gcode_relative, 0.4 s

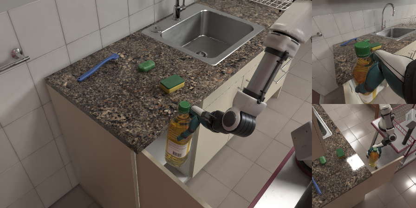R 673 210 1000, 48 46 -75, 69 -72 0, 78, tips 15 5 124, 21 98 125, 3 99 126, -13 94 122. Camera 271 755 1728, 50 -54 -68, -73 -68 0

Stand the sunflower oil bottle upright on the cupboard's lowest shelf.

G91 G1 X-5.4 Y-14.0 Z-96.6 A0.0 B0.0 C0.0 S63.6
